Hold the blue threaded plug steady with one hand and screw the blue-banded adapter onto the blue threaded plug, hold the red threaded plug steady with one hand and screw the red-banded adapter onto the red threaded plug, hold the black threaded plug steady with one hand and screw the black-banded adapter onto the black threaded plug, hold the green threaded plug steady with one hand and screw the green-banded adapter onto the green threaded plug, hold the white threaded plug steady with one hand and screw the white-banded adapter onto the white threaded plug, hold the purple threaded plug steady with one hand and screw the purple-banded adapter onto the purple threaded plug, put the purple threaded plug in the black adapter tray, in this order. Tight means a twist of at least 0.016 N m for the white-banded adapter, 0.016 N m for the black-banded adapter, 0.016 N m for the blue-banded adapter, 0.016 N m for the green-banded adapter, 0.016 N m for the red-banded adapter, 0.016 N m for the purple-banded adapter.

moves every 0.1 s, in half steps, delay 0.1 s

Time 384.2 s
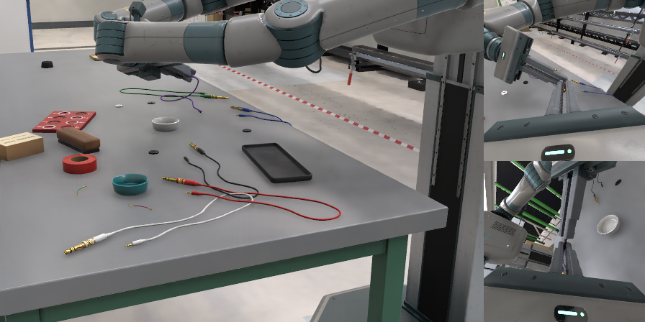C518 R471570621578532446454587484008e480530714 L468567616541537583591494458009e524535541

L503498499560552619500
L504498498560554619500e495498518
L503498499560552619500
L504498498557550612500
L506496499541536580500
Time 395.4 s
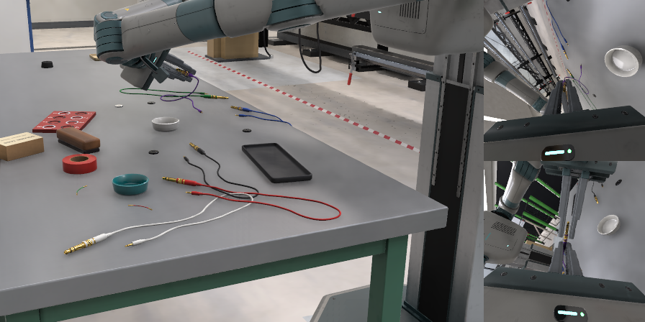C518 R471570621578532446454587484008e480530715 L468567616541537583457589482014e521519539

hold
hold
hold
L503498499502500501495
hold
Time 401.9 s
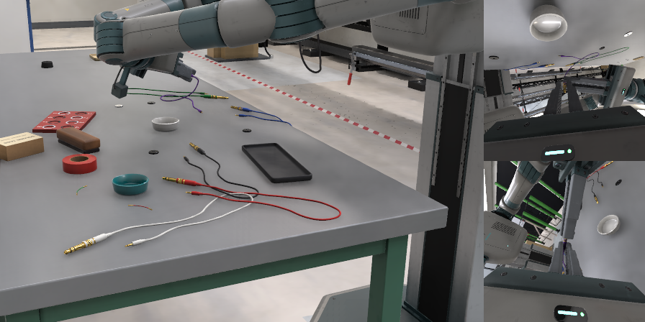C518 R471570621578532446454587484008e480530715 L468567616541537584410502543014e522524538

L504498498440446381500
L504498498439448383500
L504498498439448383500
L504496501443450388500
L504496501459464420500
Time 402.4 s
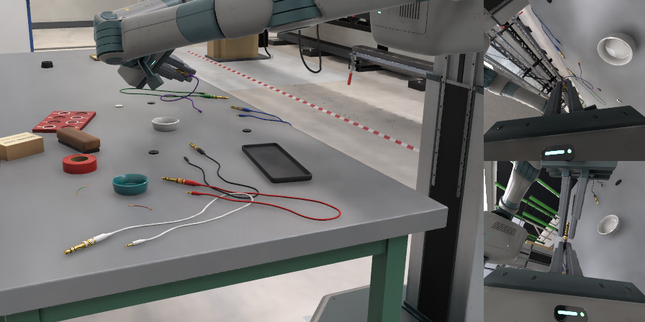C518 R471570621578532446454587484008e480530715 L468567616541537583450585487014e521519539

hold
L506496499494494487500
hold
hold
hold
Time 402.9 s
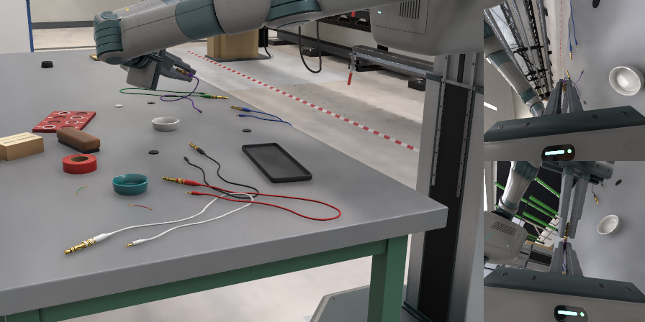C518 R471570621578532446454587484008e480530715 L468567616541537583477593471014e520518539

L506498499500500500494
hold
hold
hold
L504498501510510521500
L504498501529526558500
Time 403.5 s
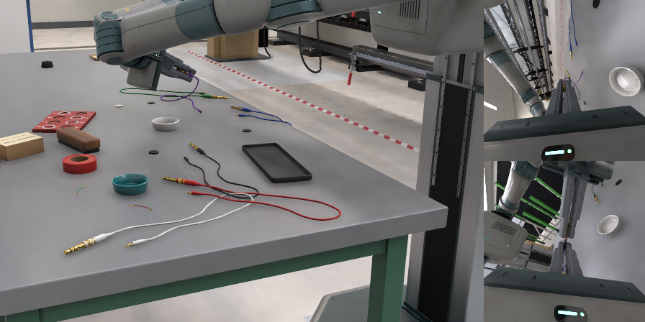C518 R472570621578532446454587484008e480530715 L468567616541537583477593471009e521519539

L504498501546540593500
L506498499557550612500
L506498499559552618500
L504498498560552619500
L504498498560552619500e499516509
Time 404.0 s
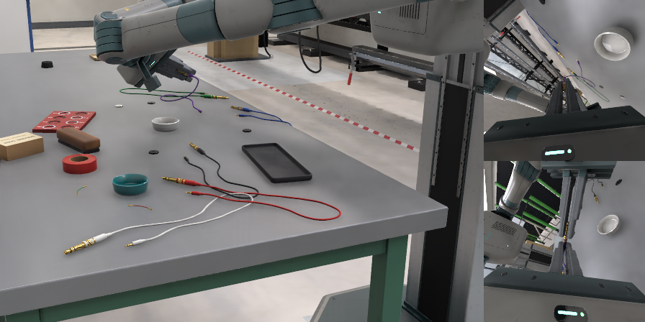C518 R472570621578532446454587484008e480530715 L468567616541537583420558514009e521522538

L504498498560552619500
L506498499560554619500
L506498499560554619500
L504498501560554619500
L503498499560552619500
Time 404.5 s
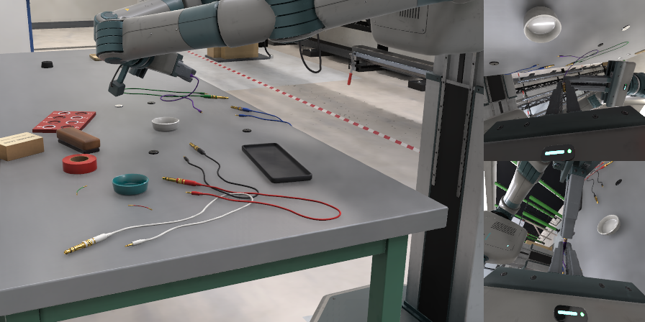C518 R472570621578532446454587484008e480530714 L468567616541537583423466554009e522525538

L504498501561552617500
L504498498561552617500
L506498499560552619500
L506498499560552619500
L506498499560552619500
